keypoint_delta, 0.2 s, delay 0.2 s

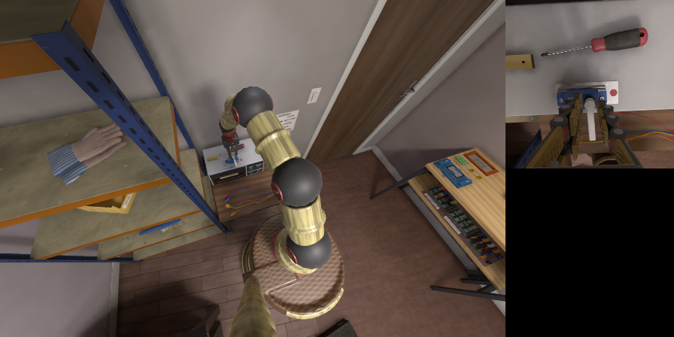R -123 915 606, 0 100 0, 95 0 30, 21. Base. Camera 1002, 0 88 48, 100 0 0

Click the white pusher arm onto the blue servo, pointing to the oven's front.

R500500500512500504487500496 B500500500
